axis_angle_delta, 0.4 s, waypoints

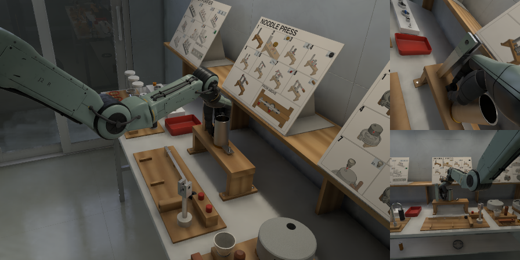R 747 309 145, 0 0 -100, 78 62 0, 14, tips 19 33 149, 21 78 150, 8 54 84, -14 50 75. Camera 280 -692 746, 32 81 -49, 94 -35 2

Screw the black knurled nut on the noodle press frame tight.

position: 0.0 0.0 0.1; rotation: -0.91 -0.06 -0.42 0.1; gripper: 0.5; thumb: -1.8 0.7 0.0; index: 1.7 -0.7 0.0; middle: 0.0 0.0 0.0; ring: 0.0 0.0 0.0
